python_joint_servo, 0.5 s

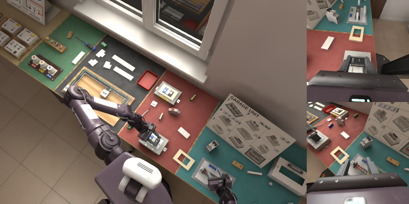R joints 57 86 -85 129 -27 -2 -114, 417 -178 165, 40 58 -71, 82 -57 0, 50. L joints 59 87 -105 127 -20 8 -142, 313 168 92, 18 -70 -69, -97 -25 -1, 43. Torso joints 807. Base. Camera 72 -61 1508, 26 28 -92, 75 -67 1
right.servo_j([1.003, 1.505, -1.478, 2.253, -0.469, -0.043, -1.985])
right.gripper.move(0.050)
left.servo_j([1.022, 1.523, -1.837, 2.213, -0.342, 0.144, -2.470])
left.gripper.move(0.043)
torso.move(0.807)
base.move(0.000, 0.000, 0.000)

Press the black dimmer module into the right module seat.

left.servo_j([1.000, 1.496, -1.848, 2.182, -0.314, 0.145, -2.486])
left.gripper.move(0.033)
base.move(0.000, 0.000, -0.001)
